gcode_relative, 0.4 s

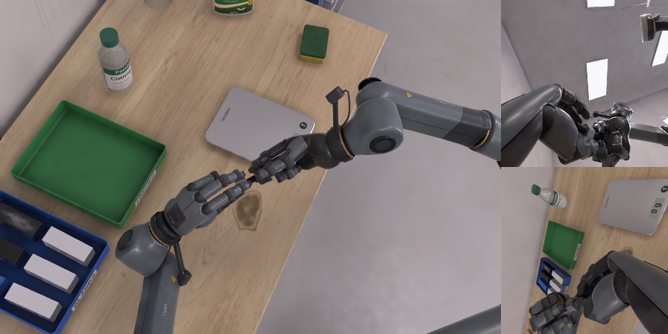R 487 209 271, -22 97 -13, 56 1 -83, 7, tips 17 37 122, 25 60 123, 6 61 123, -14 43 57. L 473 254 267, 22 -97 1, 9 1 -100, 35, tips 17 -21 124, 26 -73 125, 6 -73 125, -13 -40 63. Camera 88 456 1223, 39 -22 -89, -35 -93 8

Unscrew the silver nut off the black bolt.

T1 G91 G1 X1.7 Y-0.5 Z-2.2 A-13.2 B45.2 C-5.8 S0.3
T2 G91 G1 X0.8 Y-1.2 Z0.5 A13.3 B-45.4 C-5.2 S35.3
T2 M100 (index) -0.3 1.3 0.1
T2 M100 (ring) 0.1 -0.5 1.3
